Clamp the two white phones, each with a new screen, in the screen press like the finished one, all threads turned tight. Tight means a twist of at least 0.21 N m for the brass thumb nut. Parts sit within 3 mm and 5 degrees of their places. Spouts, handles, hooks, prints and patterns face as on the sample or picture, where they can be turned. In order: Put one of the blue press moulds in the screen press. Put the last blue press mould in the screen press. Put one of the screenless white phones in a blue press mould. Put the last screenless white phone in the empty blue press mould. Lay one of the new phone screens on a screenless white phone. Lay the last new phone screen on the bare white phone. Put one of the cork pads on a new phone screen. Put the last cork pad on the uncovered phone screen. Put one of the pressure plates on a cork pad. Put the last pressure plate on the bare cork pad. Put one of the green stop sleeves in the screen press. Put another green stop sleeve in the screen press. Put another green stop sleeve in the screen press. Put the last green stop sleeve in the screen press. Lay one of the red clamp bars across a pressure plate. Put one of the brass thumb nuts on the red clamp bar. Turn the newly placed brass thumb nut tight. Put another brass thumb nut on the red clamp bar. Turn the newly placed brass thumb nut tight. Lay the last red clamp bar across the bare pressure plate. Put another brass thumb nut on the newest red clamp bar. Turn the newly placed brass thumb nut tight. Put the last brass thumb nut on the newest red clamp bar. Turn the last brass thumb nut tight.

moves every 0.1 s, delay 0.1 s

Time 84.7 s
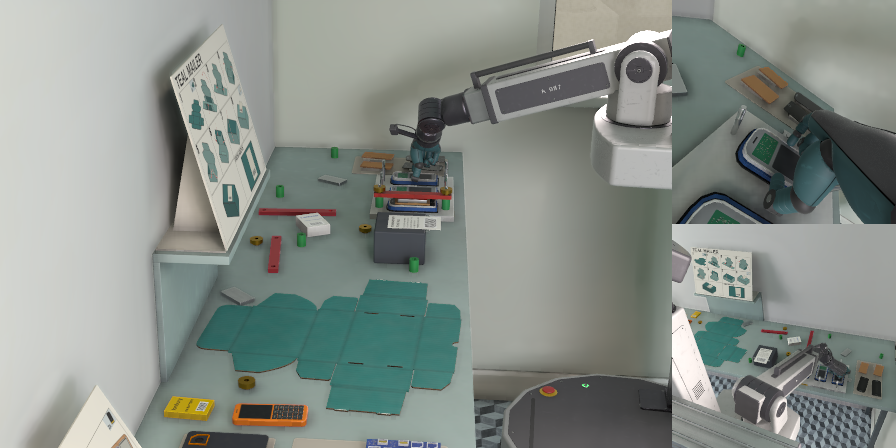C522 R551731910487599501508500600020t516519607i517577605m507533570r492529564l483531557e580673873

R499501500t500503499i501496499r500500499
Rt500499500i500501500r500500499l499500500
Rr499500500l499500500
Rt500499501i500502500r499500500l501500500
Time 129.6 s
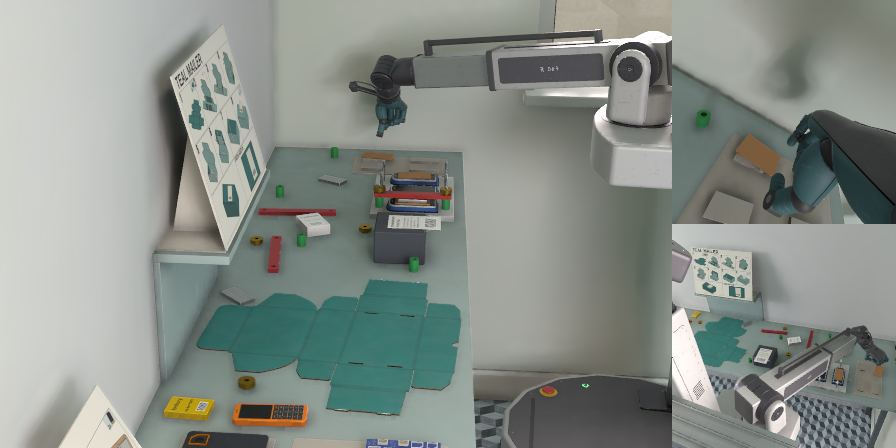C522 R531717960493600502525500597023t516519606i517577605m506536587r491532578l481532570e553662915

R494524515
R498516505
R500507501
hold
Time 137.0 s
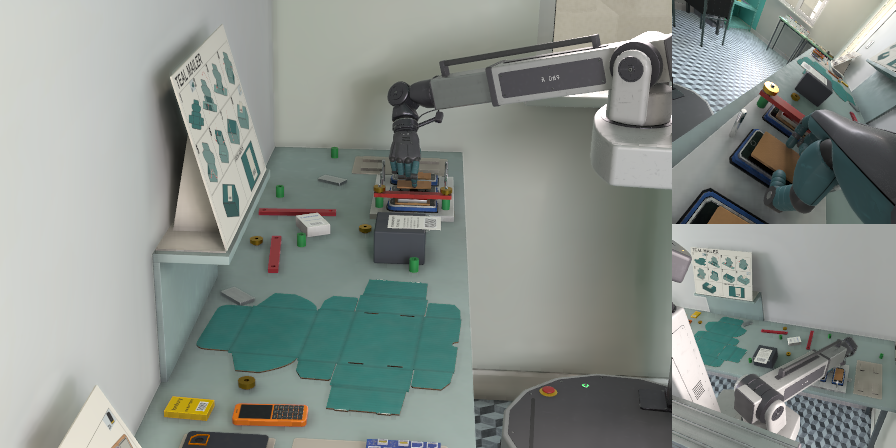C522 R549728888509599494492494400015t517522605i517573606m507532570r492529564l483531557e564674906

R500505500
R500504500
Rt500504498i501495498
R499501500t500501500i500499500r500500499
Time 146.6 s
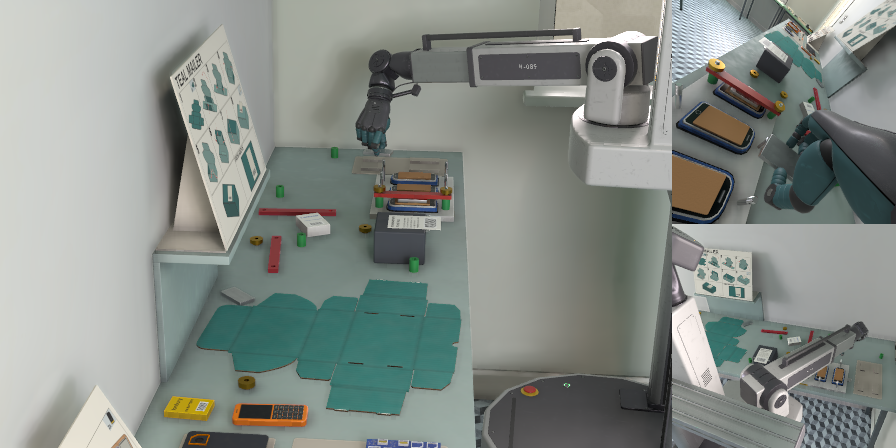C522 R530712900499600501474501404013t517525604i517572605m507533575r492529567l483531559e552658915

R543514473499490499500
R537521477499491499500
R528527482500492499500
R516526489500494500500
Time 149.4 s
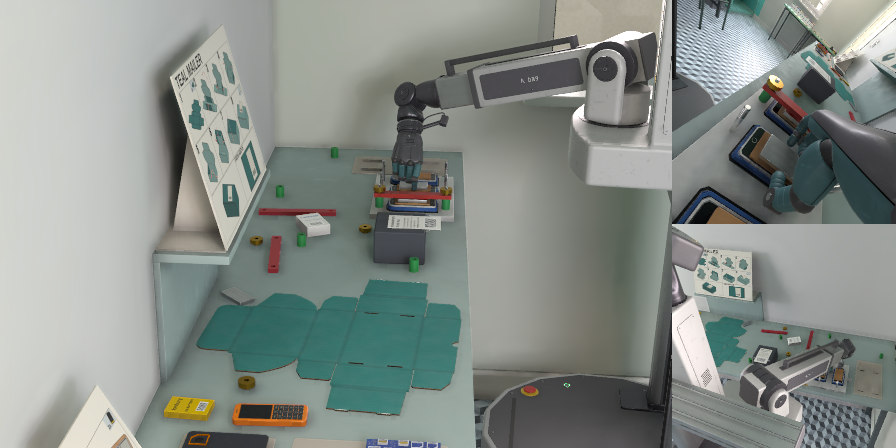C522 R549729888499600500492500400019t517521605i517576605m507533578r492529570l483531561e567672902

Rm499502505r499502506l499501505
Rm500501503l500502504
Rr500501503l500501504
Rt499499500
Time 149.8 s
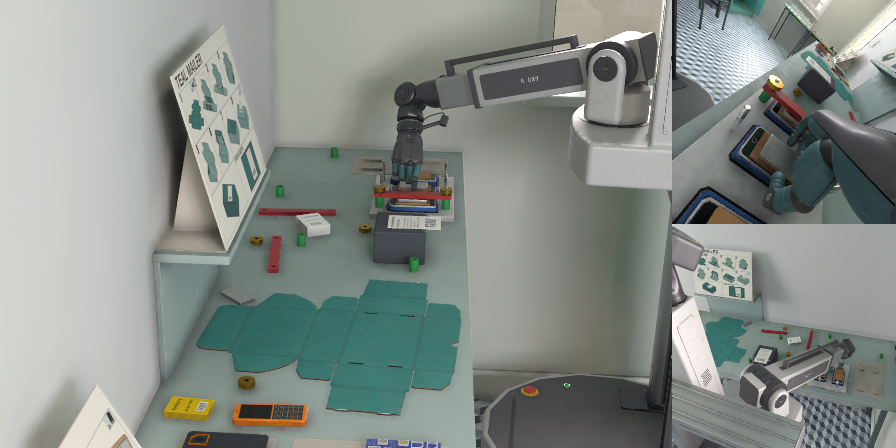C522 R549729888499600500492500400021t517520605i517576605m506536586r491531577l482532569e567672902

R500495500l500500502
R499487500500501500500l500500501
R496477494499503500500
R490468484499505500500
R483468472499507500500
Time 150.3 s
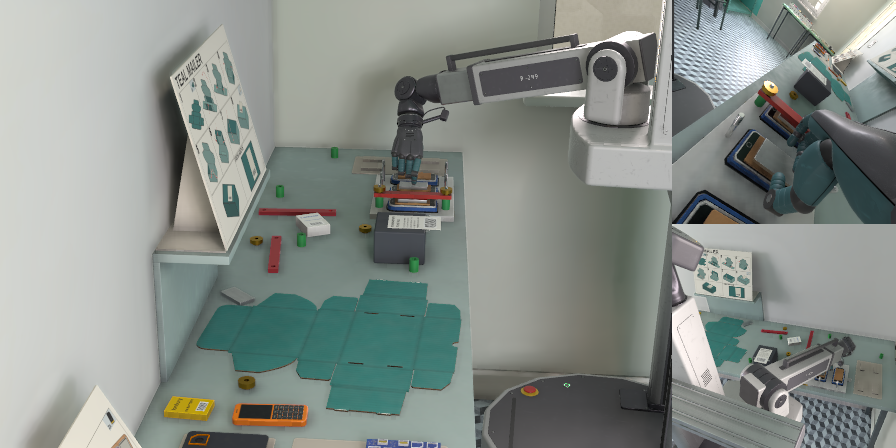C522 R548722886499600499489499401021t516520605i517576605m506536586r492531578l482532570e567665899

R477476462499508500500
R474485455498509500500
R472491452498510500500
R472496451498511501500
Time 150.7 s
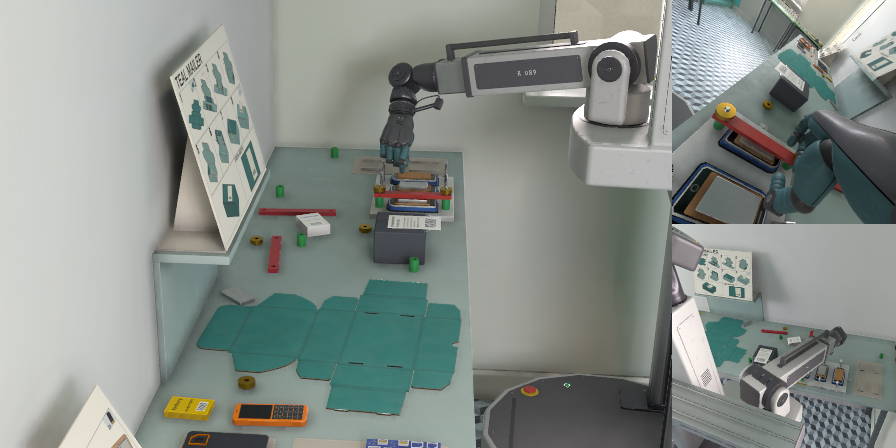C522 R540713872499600499479499402021t516520605i517576605m506536586r492531578l482532570e564659889

R471500451498511501500
R471501451497512501500
R471501451497512501500
R472500451498513502500
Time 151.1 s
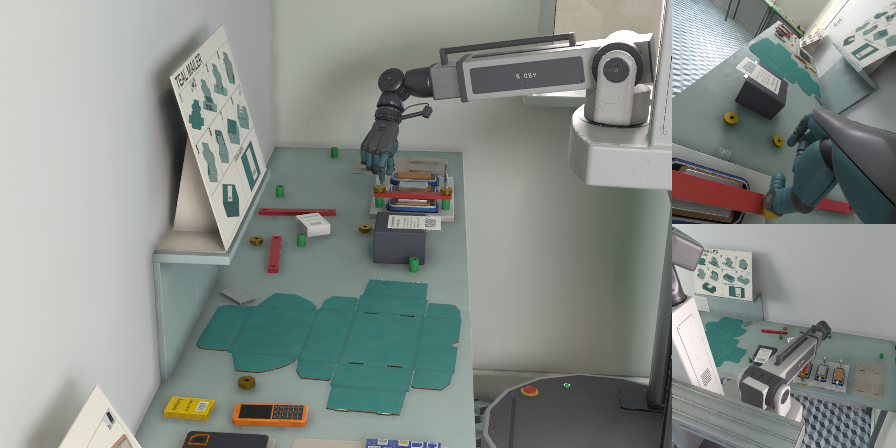C522 R528712852499600497464496407021t516520605i517576605m506536586r492531578l482532570e558659873

R472501451498513502500
R472501451497513502500
R471501451497513502500
R471500451498514502500
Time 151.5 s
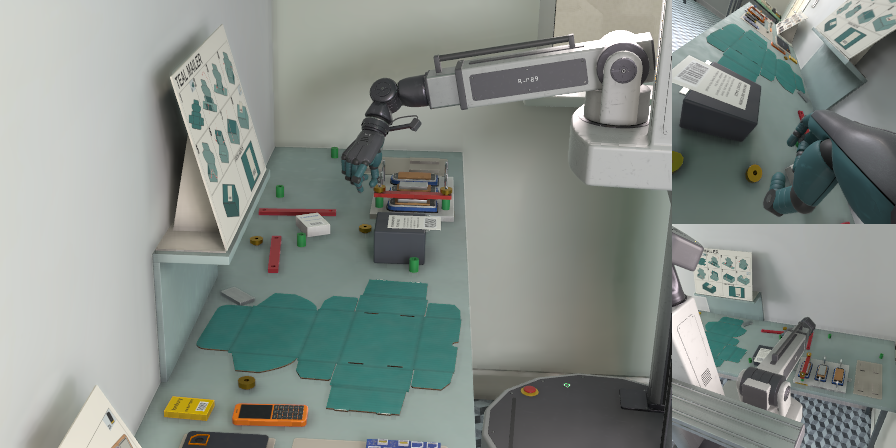C522 R517712831497600494448493415021t516520605i517576605m506536586r492531578l482532570e554660856

R472500451498514502500
R472501452498513502500
R472501452498513502500
R471501451498513502500
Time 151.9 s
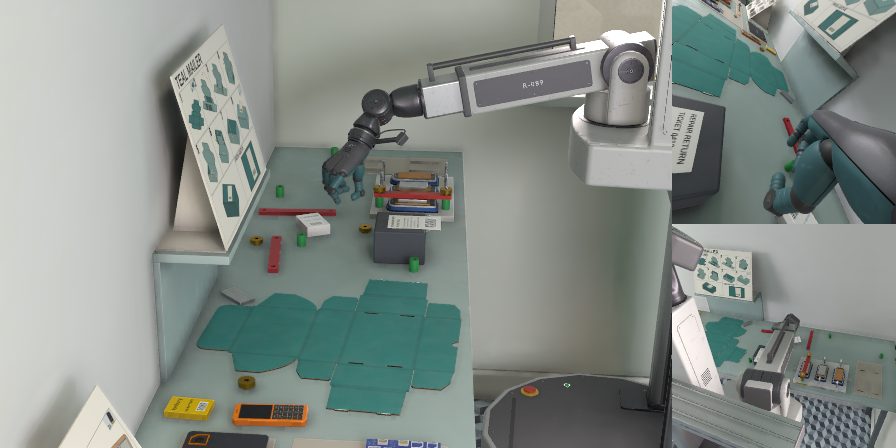C522 R505712811494600493433491426021t516520605i517576605m506536586r492531578l482532570e548660838

R471500451498513503500
R472500451498513503500
R472500451499512502500
R471502452499512502500
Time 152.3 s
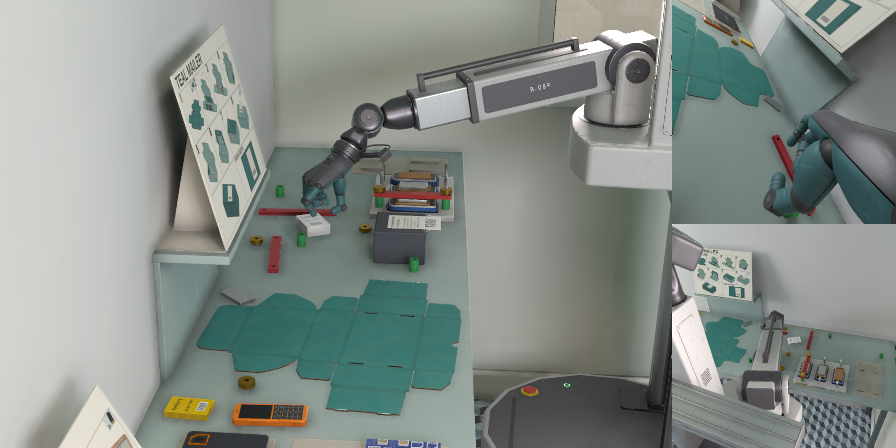C522 R493712790490599492421488440021t516520605i517576605m506536586r492531578l482532570e542661818

R469504452499511502500
R468508454499510502500
R466513457499510502500
R466520464499509502500
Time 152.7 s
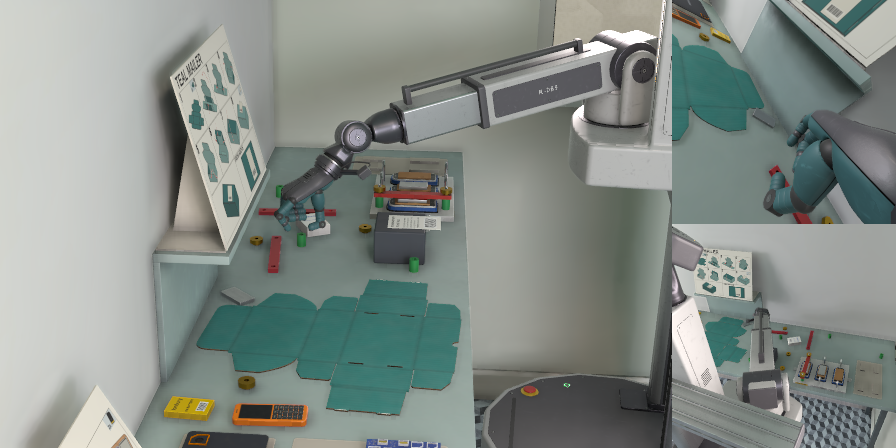C522 R480714770488599493413486453021t516520605i517576605m506536586r492531578l482532570e532664798

R466526473499508502500
R470527483499507502500
R478523492
R487515499500502501500
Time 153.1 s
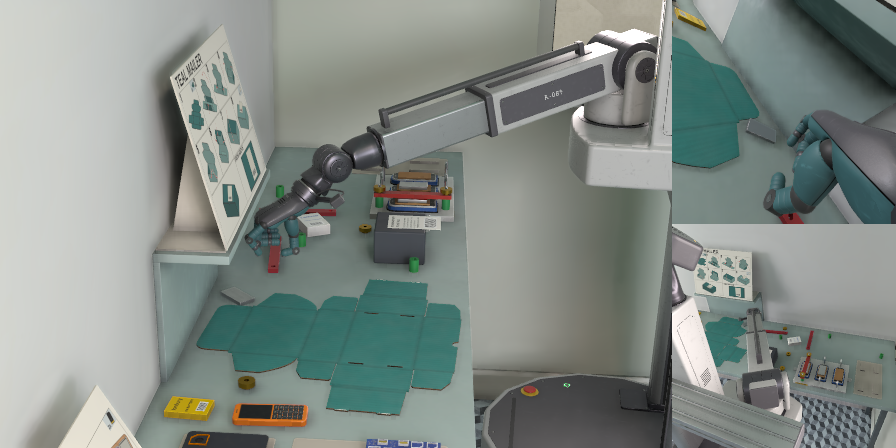C522 R467723758485599494408484464021t516520605i517576605m506536586r492531578l482532570e521672784

hold
R499502501
hold
hold
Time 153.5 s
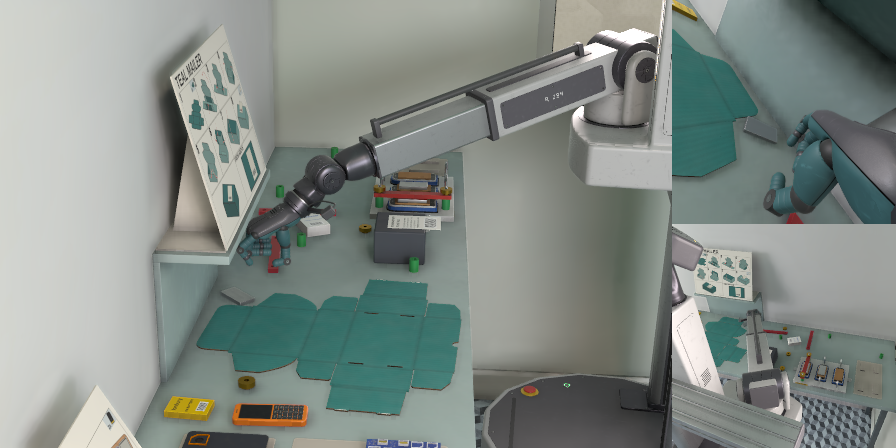C522 R464727758484599494408483466021t516520605i517576605m506536586r492531578l482532570e519676783

Rt504502501i499503502m500501502
Rt526515504i499519506m499506515r499503505l500501502
Rt546534497i502543501m497548536r496522530l497508516
Rt548553484i508553491m497587527r493571538l487538532
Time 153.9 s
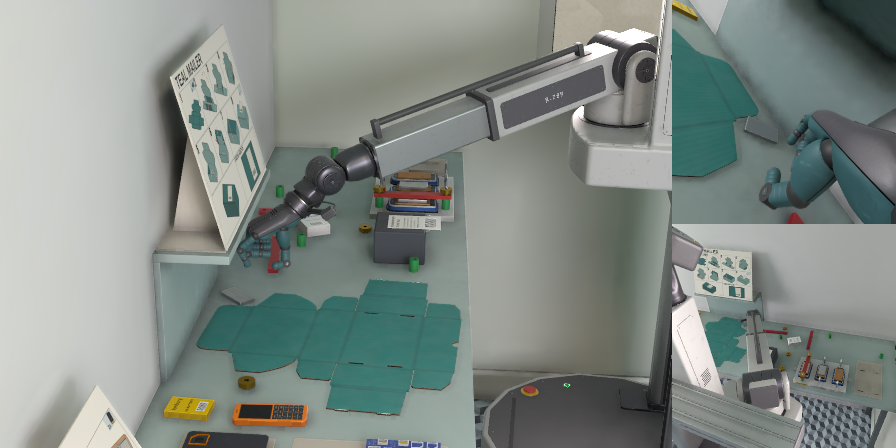C522 R464727758484599494408483466023t540532610i516595611m505545604r491535587l481534574e519676783

Rt527562470i507542485m499598500r492597516l480572520
Rt498555469i508522487r495587487l482577496
Ri505509492l488549485
Rt492513492i503502498m501507495r500516487
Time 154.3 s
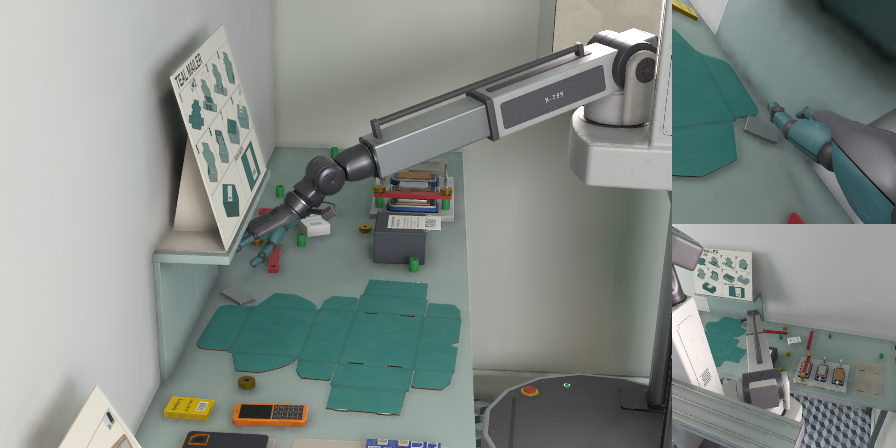C522 R464727758484599494408483466028t568594579i524636597m504639607r483630604l462607593e519676783

Rt493499505i502495505m500485510r500497503l499502499
Rt491489514i502486513m501432518r502460522l501485510
Rt482483517i503481516m501396487r506411509l510445514
Rt477482513i502480514m501407460r508399472l518422490
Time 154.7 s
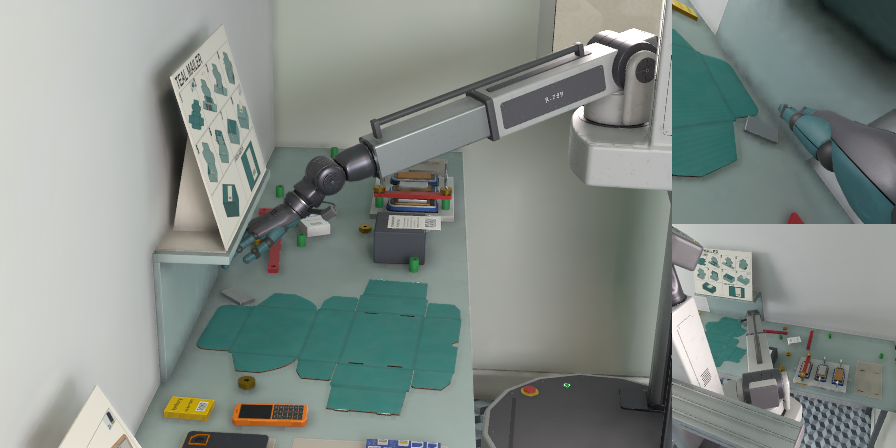C522 R464727758484599494408483466000t552592588i528625607m505581623r485599618l463597598e519676783

Rt481486509m501448452r506427451l519431468
Rt489492504i500491505l514464464
Rt497498500m500497490l507491482
Rt499499499i500498501m500499496l502499497
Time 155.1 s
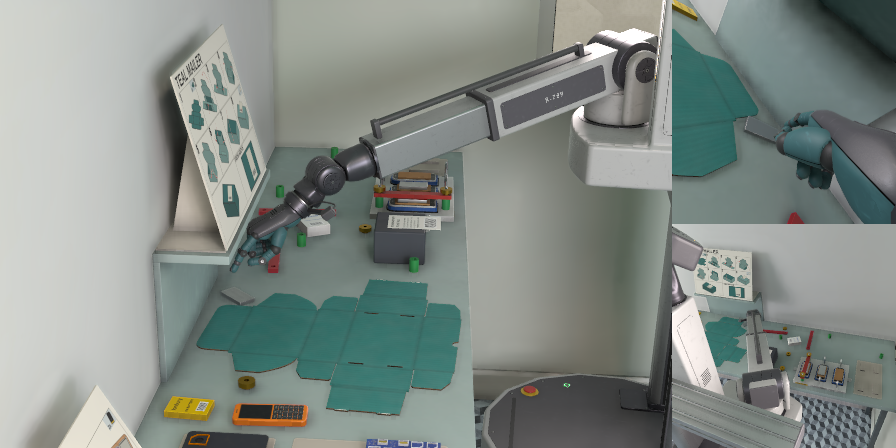C522 R464727758484599494408483466000t533579596i529611615m506529576r491527571l480529570e519676783

R501501499l501499497
R503505495r500500499l501500496
R505510490t500499500
R507514486500501500500t500499500l502500498
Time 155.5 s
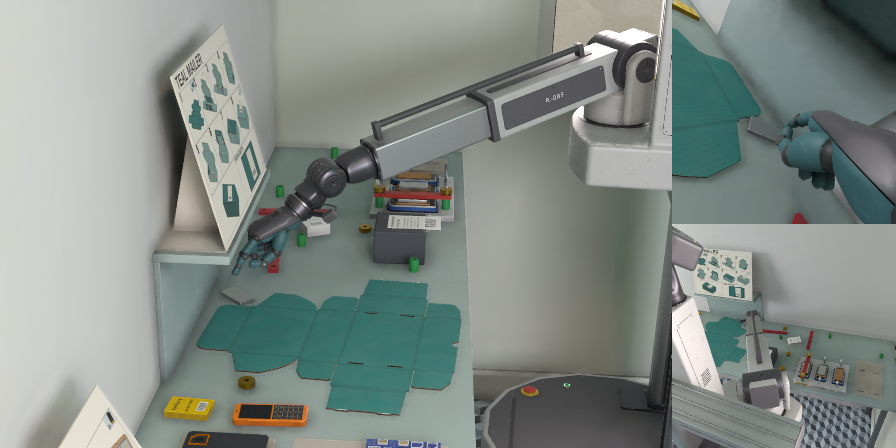C522 R465728756484599494408483466000t533579595i529610616m506529574r492526568l480529566e519677782

R507516486
R504517491
R502515497
R500510500
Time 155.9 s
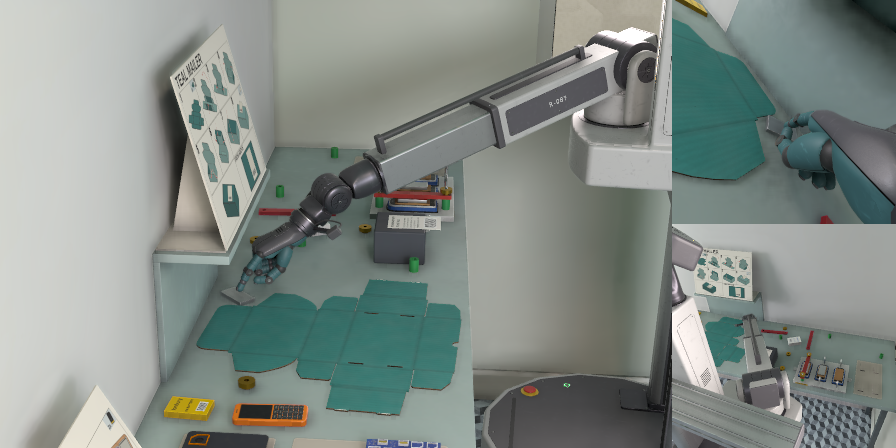C522 R467736751484599494407483467000t533578595i529610616m506529574r492526568l481528565e521684777

R502505503
R505503507
R508502512500500500500
R511501516i499496502
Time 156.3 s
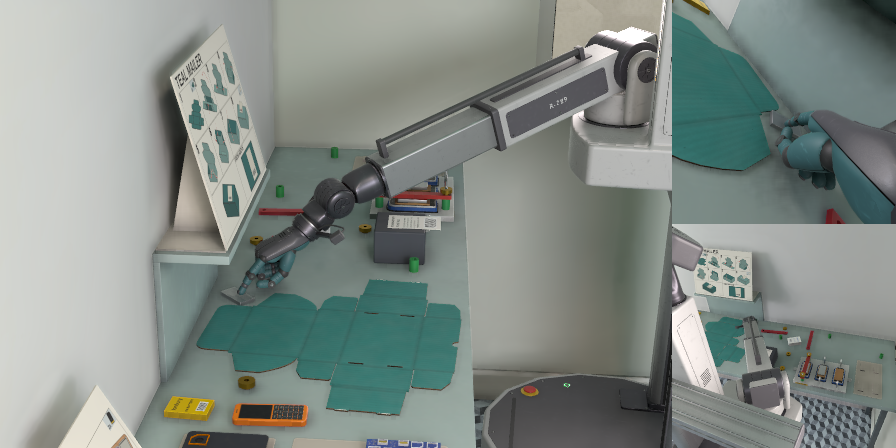C522 R469737753483598494408482467000t533578595i530614614m506529574r492526568l481528565e524685779

R513501518i499495502
R513501518i499495502
R513500518i500499500
R513499518i500501500
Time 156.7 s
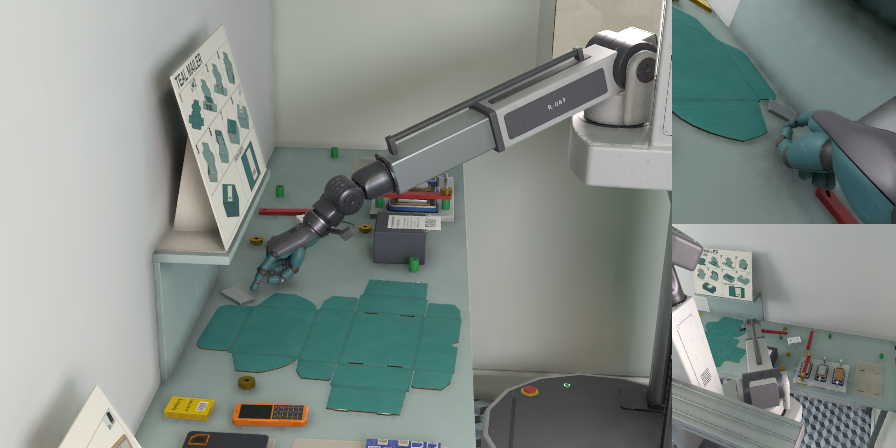C522 R474737759483598494407482467000t533578595i529609616m506529574r492526568l481528565e528685784

R513499518
R512499517
R510496515
R507491510
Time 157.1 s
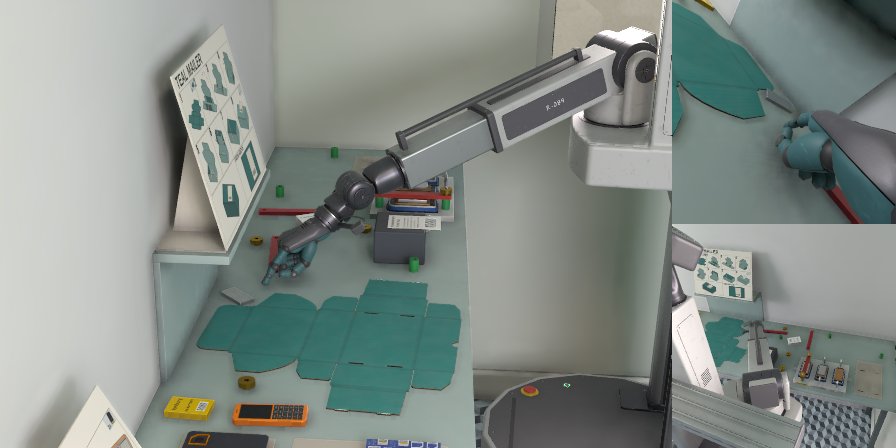C522 R479737766483598494407482467000t533578595i529610616m506529574r492526568l481528565e533685790

R504485506
R501481503
R500481502
R500485501
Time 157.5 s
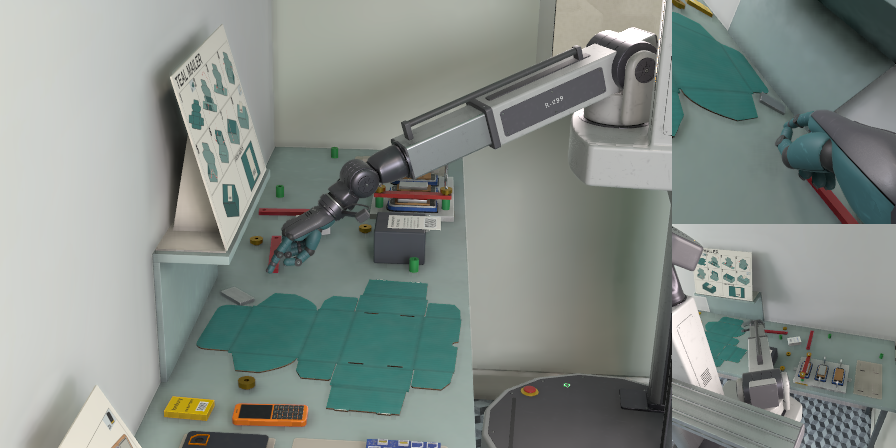C522 R481731768483598494407482467000t533578595i529610616m506529574r492526568l481528565e536680793

R499490501
hold
R500499501
hold
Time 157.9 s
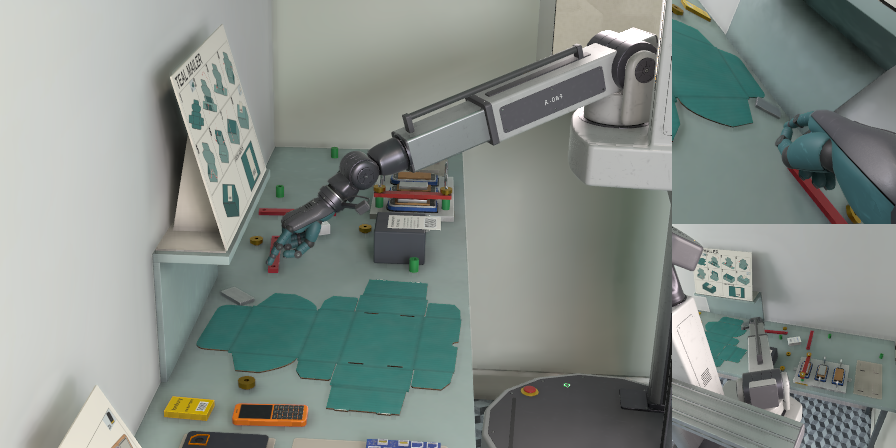C522 R481727768483598494407482467000t533578595i529610616m506529574r492526568l481528565e536676793

hold
R499500501t499498502i499500500
Rt499484515i496499501m500501502r500500501
Rt494460526i493496502m500503506r500501503l501501501
Rt488433527i491494503m501506511r500503507
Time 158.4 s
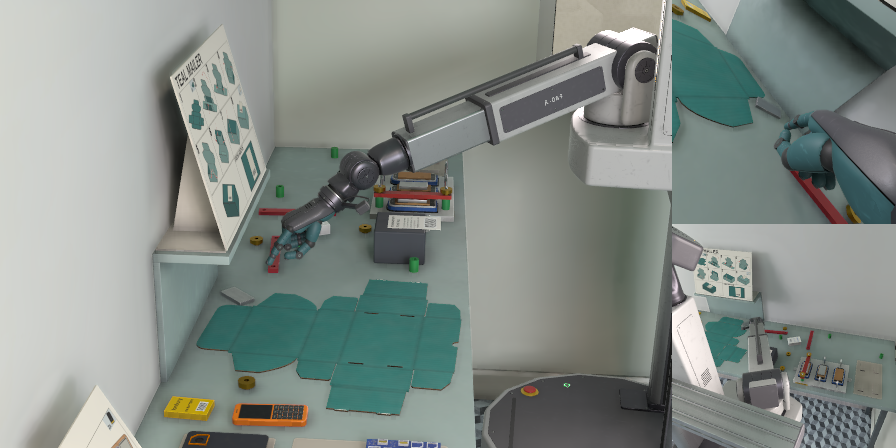C522 R481727768483598494407482467000t532564608i525609617m506530576r492526569l481528565e536676793

Rt486433515m501505509l500503504
Rt489453504i494497501m501504506
Rt492471497i496499500m500503504r499503504l501503504
Ri497499500r500501502l501501502
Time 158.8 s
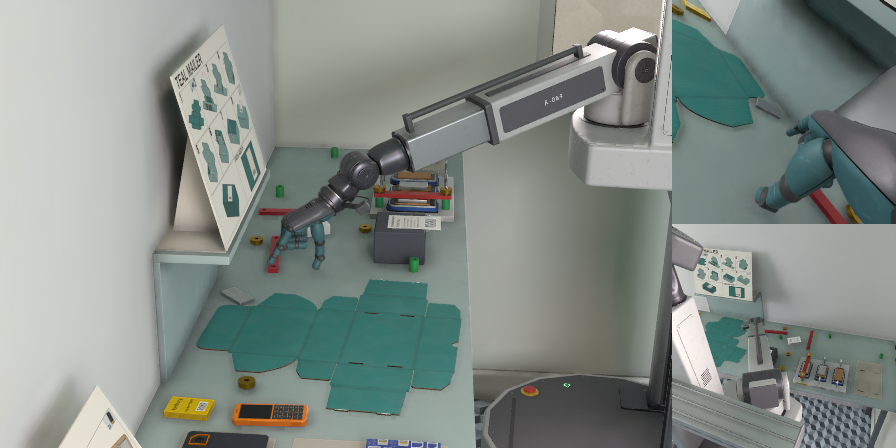C522 R481727768483598494407482467053t518501624i518604619m507535585r492529575l481531569e536676793

Rr500501502l501501502
R498498500500499499500t499501499i499497501r500501501
R496494499500497499500t500506500i500494502
R493492497500496498500t500510500i500491503
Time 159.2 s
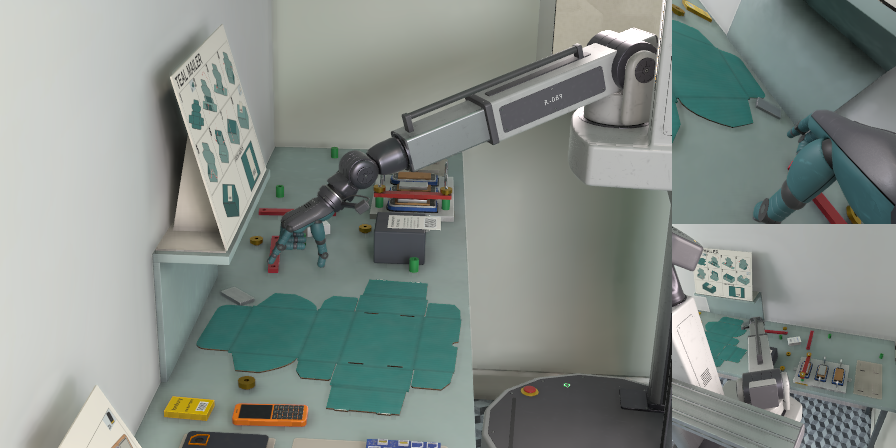C522 R480727768484599494408483466062t515492622i515602619m506536587r492531578l481532571e536676793

R491494496501495498500t500510500i500490503
R489496495501494497500t500510496i500490498
R489497495501494497500t500511490i500489491
R489498494501493497500t500510488i500489486
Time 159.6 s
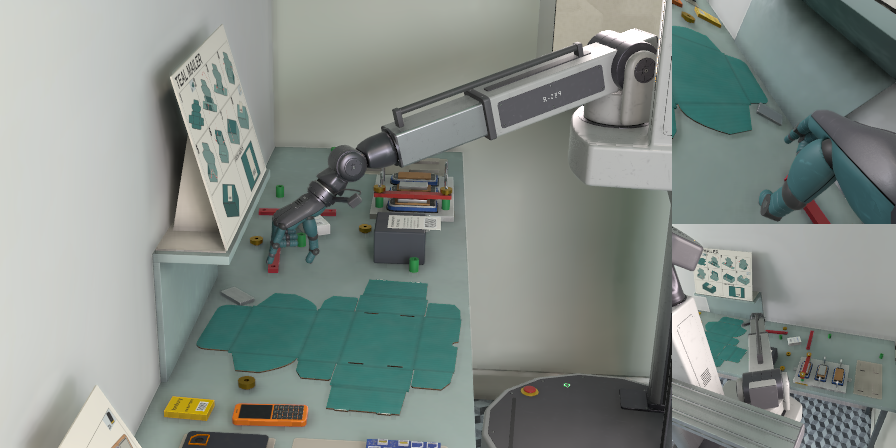C522 R477724766488599494410487458043t515505621i515589621m506536587r492532578l481532571e530673792

R489499494501493497500t500509488i501490485
R489499494502493497500i500497493
R489500494502493497500t501505495i501497496
R489501494502493497500t500502499m500500499r500500499l501500500
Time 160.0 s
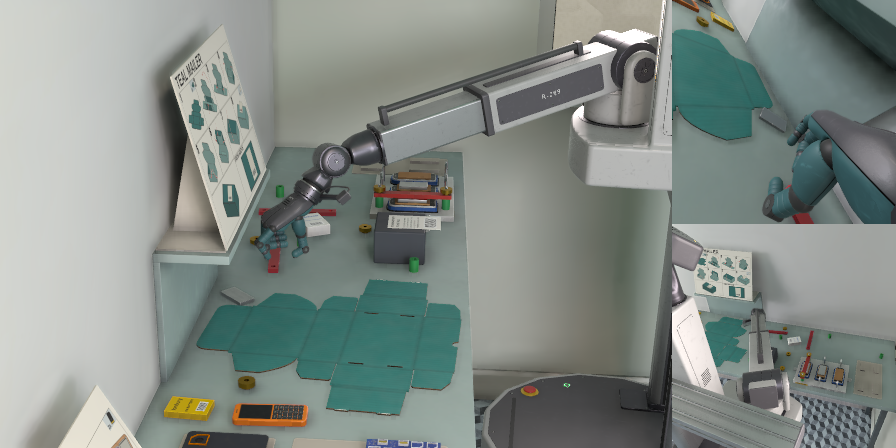C522 R472724763493600496415492448027t516516607i516579606m506536587r492532578l481532571e520671790

R489501494501493497500t500504500i501496498m500498496r500499496l501500497
R489502495501493497500t500501499i500499499m499500500r500499500l501500500
R490504495501493497500m500500501
R492507496502494498500m500501502r500500502
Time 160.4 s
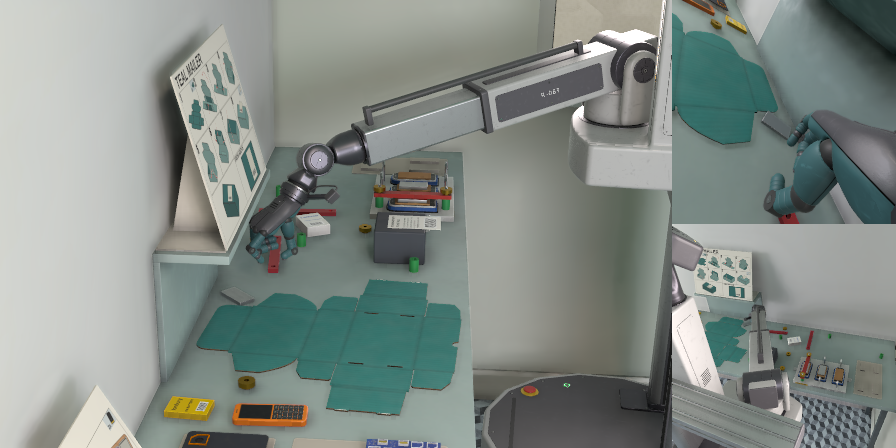C522 R468725760497600498420497440022t516519606i517577605m506535585r492531577l482532569e514671789

R494509498502496499500
R497508500501497499500
hold
hold
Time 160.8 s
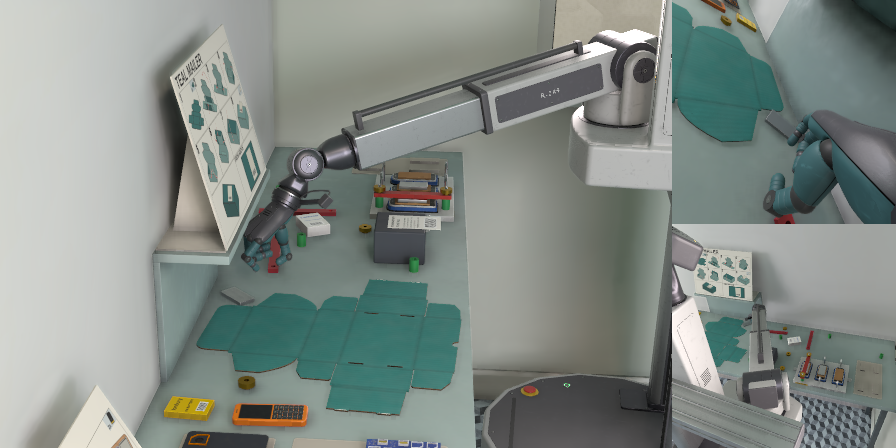C522 R466728759500600500423500436023t516519606i516577605m506536587r492531578l482532570e509673788

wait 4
R500499501
hold
hold
hold
R500500502
R500500504 B500503500
R500500508 B499506500
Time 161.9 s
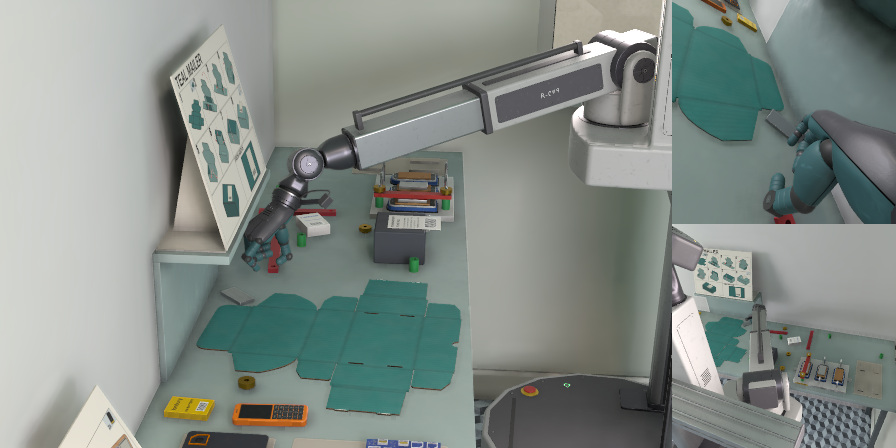C522 R467728760499600500423499436023t516519606i516577605m506536587r492531578l482532570e509673788

R500500510 B499509500
R500499512 B498512500
R500499514 B498514500
R500500515 B498514500
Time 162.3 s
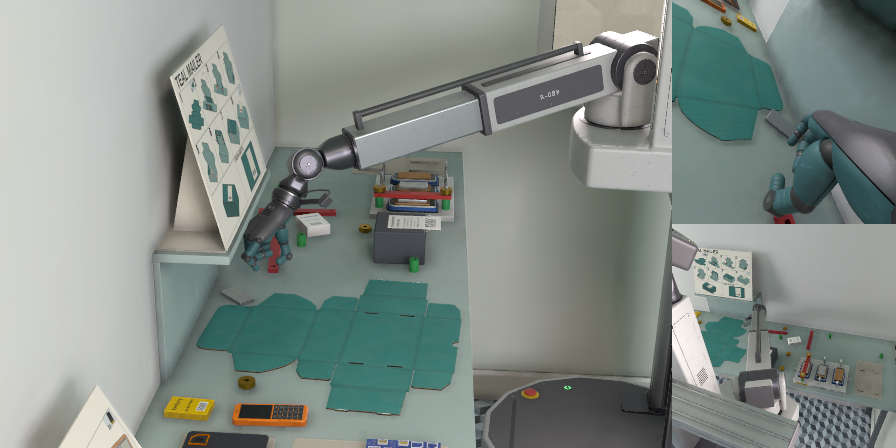C522 R466728760499600500423499436023t516519606i516577605m506536587r492531578l482532570e509673788

R501500516 B498514500
R501499516 B498514500
R501499513 B498513500
R500500511 B499511500
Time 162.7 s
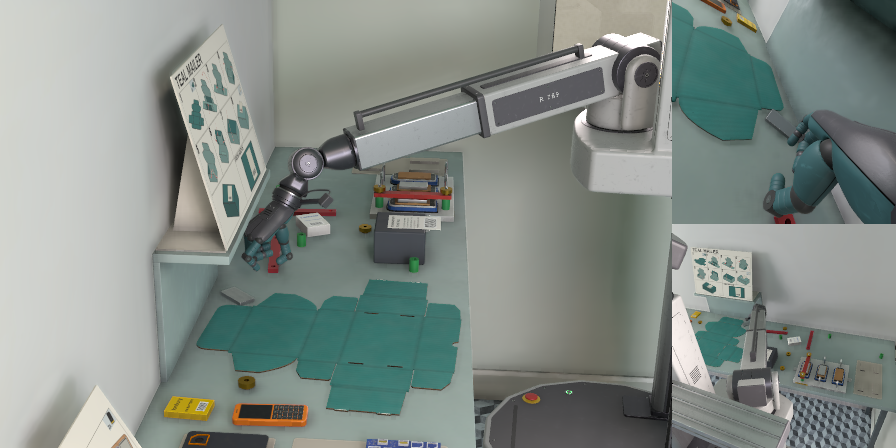C522 R467728760499600500423499436023t516519606i516577605m506536587r492531578l482532570e509673788

R500500509 B499508500
R499500506 B499505500
hold
R500499502
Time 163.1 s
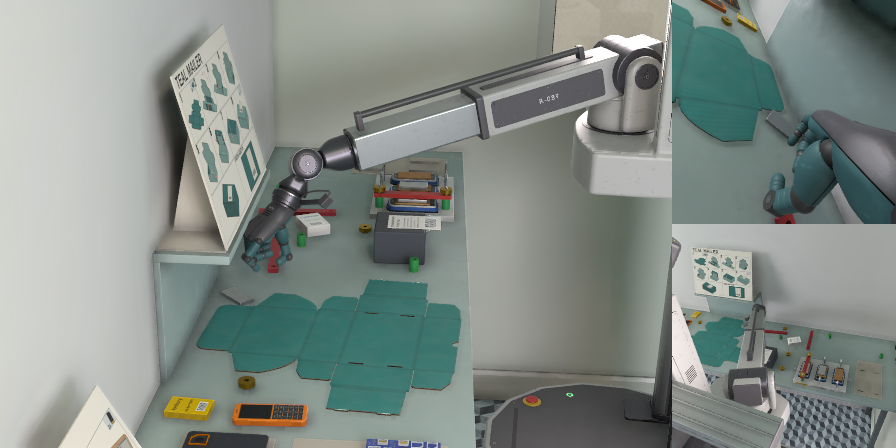C522 R466728759499600500423499436023t516519606i516577605m506536587r492531578l482532570e509673787

hold
hold
hold
R496501495503500502500
R493503490506500505500
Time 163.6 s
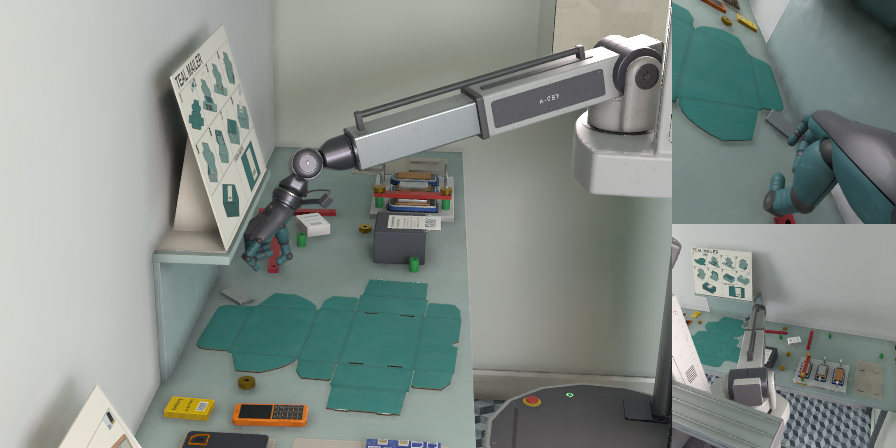C522 R466728759499600500423500436023t516519606i516577605m506536587r492531578l482532570e509673786

R491504486509500507500
R490504485510500509500
R489504484511500510500
R489504483511500510500
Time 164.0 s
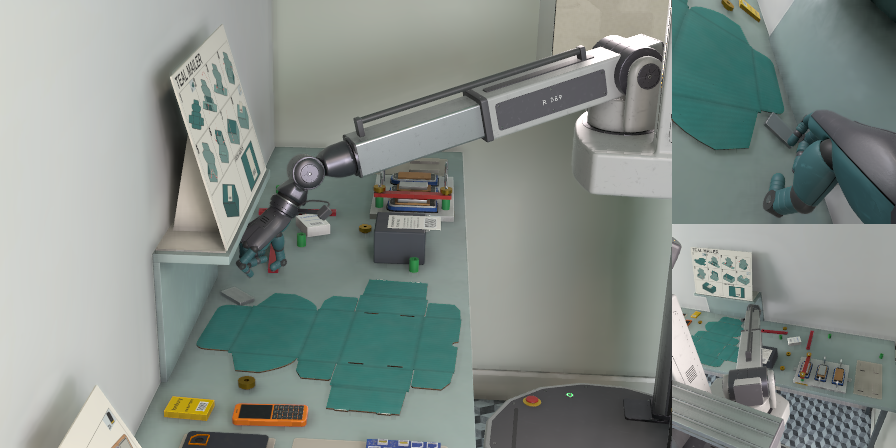C522 R463730755491599511423500436023t516519606i516577605m506536587r492531578l482532570e510674778

R486503481510501508500
R484502479507501507500
R485501482504500504500
R488500487
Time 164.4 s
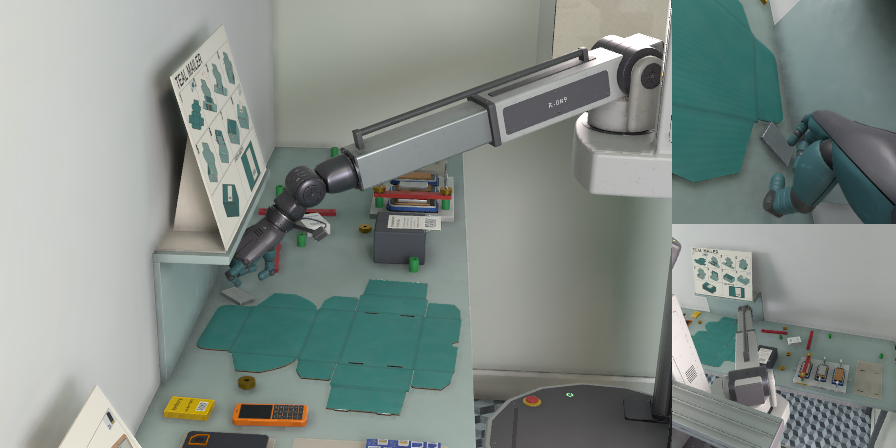C522 R457731747480595525423500437023t516519606i516577605m506536587r492531579l482532570e509677764

R493499493
R497499498
hold
hold
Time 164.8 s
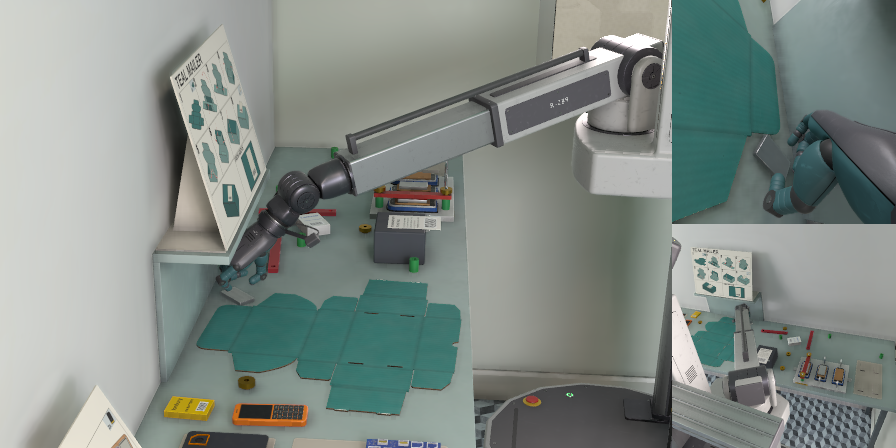C522 R453731743478594526423500436023t516519606i516577605m506536587r492531579l482532570e506677760

R499504500
R497508500500499500500
R497511500
R499512501
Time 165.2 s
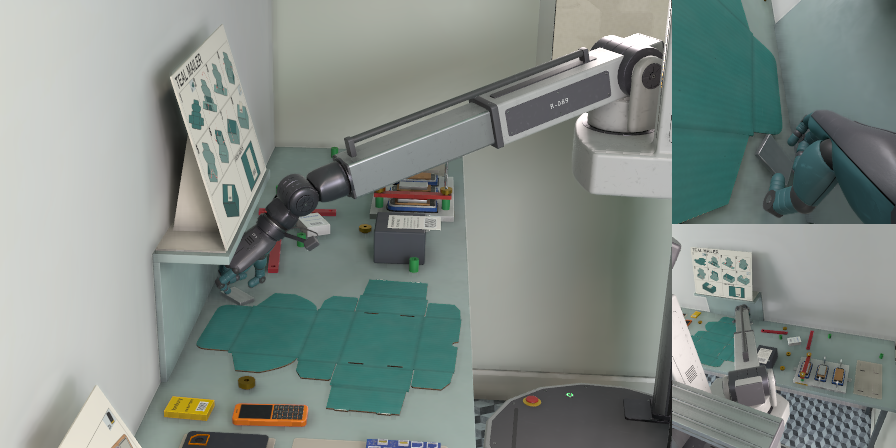C522 R452734743478594526423500436023t516519606i516577605m506536587r492531579l482532570e505680760

R500510501
R500507501
hold
R500501501
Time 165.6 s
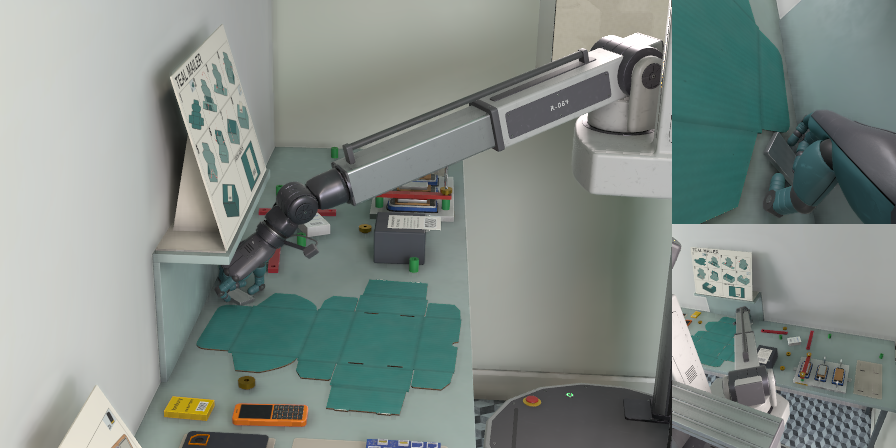C522 R453737743478594526423500436023t516519606i516577605m506536587r492531579l482532570e505683760

Rt500501499i500499500
Rt501504499i501496501
hold
Rt501504499i501496501
Rt500504499i500495500
Rt500503499i500495500
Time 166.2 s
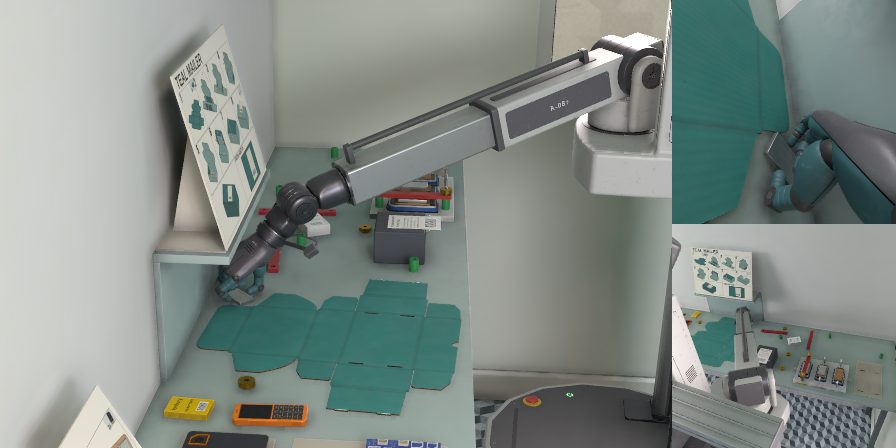C522 R452737743478594526423500436018t517523605i517575605m506536587r492531579l482532570e505683760

Rt500503500i500495500
Rt500499500i500499500r500500499
Rt500502499i500496498m500499497r500499497l501500498
Rm500498496r500499496l501499496
Ri501496499m500498496r500499496l502499496
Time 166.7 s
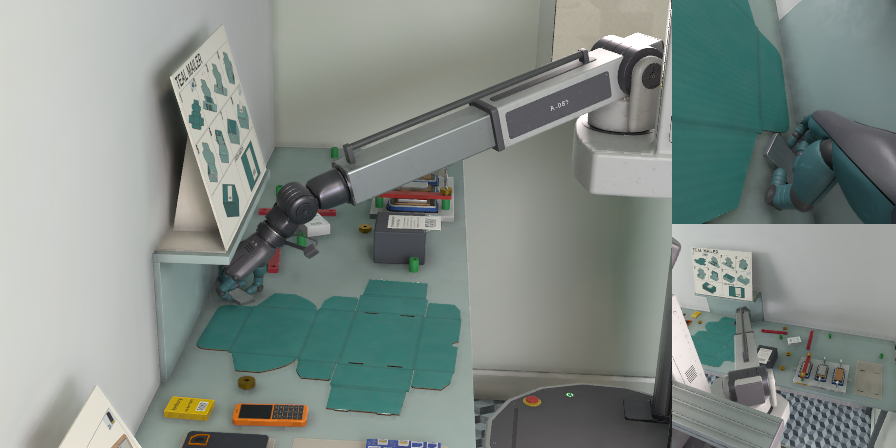C522 R452737743478594526423500436015t517524604i517572605m506536585r492531577l482532569e505683760

Rt501503499m500498496r500499496l502499496
Rm500498496r500499496l501499496
Rm500499496r500499496
Rm500499496r500499496l501500497
